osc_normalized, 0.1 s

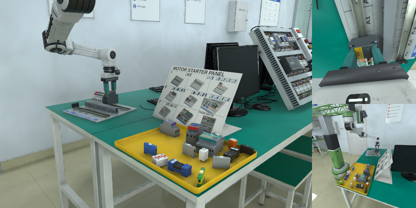R 674 390 95, 0 -1 -100, -98 -20 0, 44. Base. Camera -68 -880 418, 63 73 -26, 75 -66 0

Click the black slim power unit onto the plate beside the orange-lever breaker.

[-0.001, 0.000, -0.022, 0.000, 0.000, 0.000, 0.26, 0.000, 0.000, 0.000]
